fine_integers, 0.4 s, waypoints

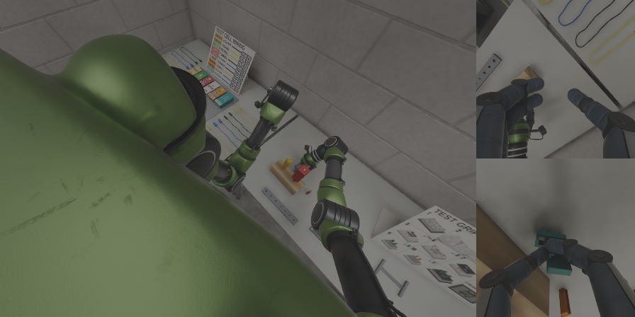R 568 59 58, 2 -3 -100, 84 -55 3, 8, tips 0 -16 144, 12 -2 143, -12 21 147. L 492 293 300, 0 0 -100, 77 64 0, 29, tips 0 24 145, 12 -22 146, -12 -23 147. Base. Camera 76 48 888, 28 32 -90, 75 -66 0
56814,5858,5802,27342,14764,152,844,0,-1600,14410,1151,-212,14254,-1151,2121,14685,49215,29335,30046,13243,28431,-40,2910,0,2354,14530,1152,-2230,14616,-1151,-2303,14684,0,0,0

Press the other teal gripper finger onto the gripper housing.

55730,-23,10468,29727,8962,42,31,0,-649,14069,1152,-357,14203,-1152,520,14152,49187,29288,30071,13241,28427,-19,2923,0,2378,14536,1152,-2264,14625,-1151,-2284,14610,8,0,0
